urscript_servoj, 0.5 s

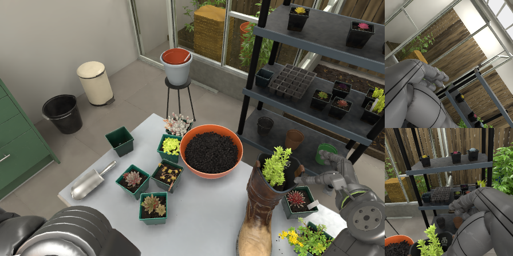R joints -43 37 89 96 92 -69 21, 220 -667 1195, 68 36 -64, 53 -85 8, 81, tips 12 -9 103, 18 88 105, 3 88 105, -11 89 102, -23 87 86. L joints 58 27 -12 112 74 -64 97, 517 74 1484, -3 -100 8, -99 4 12, 81, tips 13 10 103, 18 -89 104, 3 -89 105, -11 -90 102, -24 -88 86. Torso joints 872. Camera -46 -358 1672, 66 -10 -74, -15 -99 -1
servoj([-0.7569, 0.6531, 1.5490, 1.6707, 1.6048, -1.2088, 0.3663]) # right
rq_move(0) # right
set_thumb([0.012, -0.009, 0.103]) # right
set_index([0.018, 0.088, 0.105]) # right
set_middle([0.003, 0.088, 0.105]) # right
set_ring([-0.011, 0.089, 0.102]) # right
set_little([-0.023, 0.087, 0.086]) # right
servoj([1.0178, 0.4793, -0.2172, 1.9617, 1.2991, -1.1185, 1.6985]) # left
rq_move(0) # left
set_thumb([0.013, 0.010, 0.103]) # left
set_index([0.018, -0.089, 0.104]) # left
set_middle([0.003, -0.089, 0.105]) # left
set_ring([-0.011, -0.090, 0.102]) # left
set_little([-0.024, -0.088, 0.086]) # left
set_torso([0.872])

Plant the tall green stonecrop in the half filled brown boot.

halt
